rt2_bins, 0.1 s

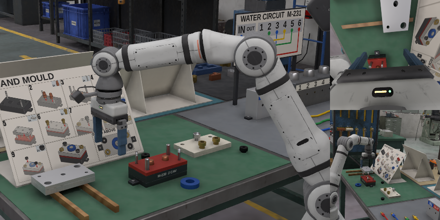R 517 341 113, 0 0 -100, 100 -6 0, 106. Base. Camera -574 1113 624, 71 -63 -30, -66 -75 1

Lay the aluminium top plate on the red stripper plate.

0 135 145 126 128 128 128 8 128 128 128
